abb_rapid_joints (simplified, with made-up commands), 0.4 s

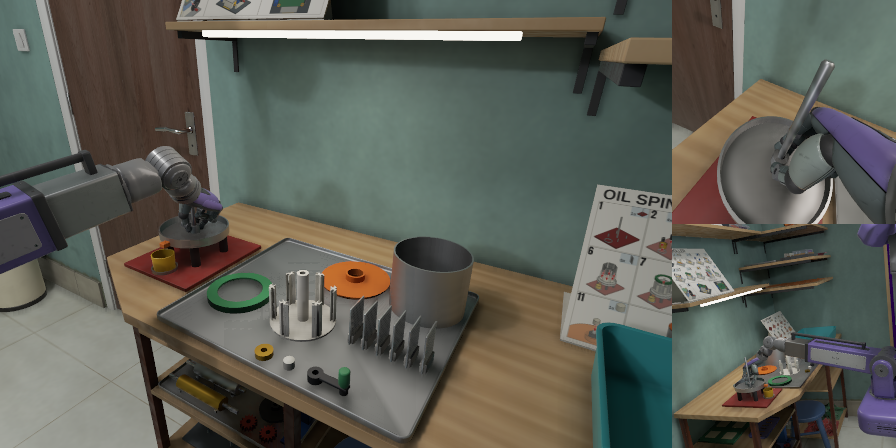R joints 4 99 94 25 -64 -5, 723 60 90, -2 37 -93, 100 8 1, 16, tips 14 31 121, 23 61 122, 6 62 123, -8 28 64, -17 31 57. Torso joints 483. Base. Camera 193 -738 484, 75 53 -39, 59 -81 3
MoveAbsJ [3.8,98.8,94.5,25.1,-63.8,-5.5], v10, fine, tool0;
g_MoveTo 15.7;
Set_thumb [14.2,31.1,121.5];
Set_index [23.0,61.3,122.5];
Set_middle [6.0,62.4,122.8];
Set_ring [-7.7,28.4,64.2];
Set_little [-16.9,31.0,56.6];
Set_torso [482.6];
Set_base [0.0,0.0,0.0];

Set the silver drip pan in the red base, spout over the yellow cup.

MoveAbsJ [3.7,98.3,93.5,25.1,-63.3,-5.6], v20, fine, tool0;
g_MoveTo 2.4;
Set_thumb [14.2,32.2,121.5];
Set_index [23.0,62.4,122.5];
Set_middle [6.0,63.4,122.8];
Set_ring [-7.7,29.4,64.2];
Set_little [-17.9,31.0,56.7];
Set_base [0.0,0.2,0.0];
